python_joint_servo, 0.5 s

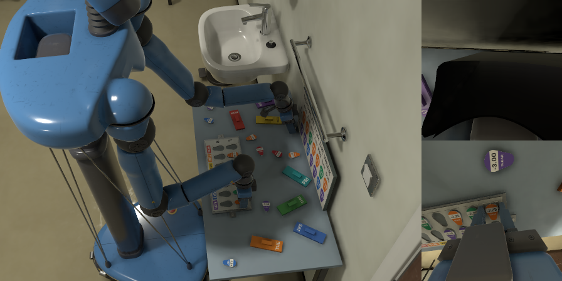R joints -14 -6 111 0 -105 14, 390 -142 21, 0 0 -100, -1 -100 0, 34. L joints -1 23 71 2 -75 -7, 648 193 17, 32 -5 -95, -14 -99 0, 42. Torso joints 659. Base. Camera 243 -975 1440, 3 62 -78, 99 -10 -4
right.servo_j([-0.237, -0.097, 1.929, -0.003, -1.832, 0.242])
right.gripper.move(0.034)
left.servo_j([-0.025, 0.407, 1.231, 0.042, -1.310, -0.122])
left.gripper.move(0.042)
torso.move(0.659)
base.move(0.000, 0.000, 0.000)

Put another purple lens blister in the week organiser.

right.servo_j([-0.237, -0.096, 1.927, -0.003, -1.832, 0.241])
left.servo_j([-0.027, 0.337, 1.336, 0.041, -1.346, -0.118])
left.gripper.move(0.053)
